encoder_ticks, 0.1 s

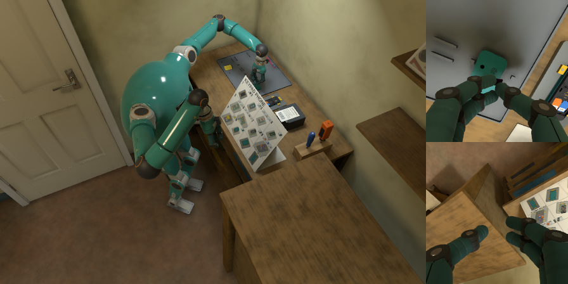R joints 102 79 -41 111 109 -113 -42, 391 -256 1236, 26 2 -97, -23 97 -4, 22, tips 0 -20 145, 12 19 146, -12 19 147. L joints 32 92 -31 105 -89 80 -2, 378 467 893, -2 -1 -100, 91 -42 -1, 0, tips 0 6 145, 12 -9 147, -12 -5 146. Torso joints 475. Base. Camera 669 -943 2275, -23 53 -82, 93 35 -3
3214,2952,1578,3309,3292,762,1572,22,0,-20,145,12,19,146,-12,19,147,2415,3094,1698,3238,1032,2961,2027,0,0,6,145,12,-9,147,-12,-5,146,475,0,0,2048

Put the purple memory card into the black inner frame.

3214,2952,1579,3310,3292,762,1571,22,0,-20,146,12,19,146,-12,19,147,2483,3024,1679,3211,991,3013,2281,0,0,3,144,12,-5,145,-12,-4,145,475,0,0,2048
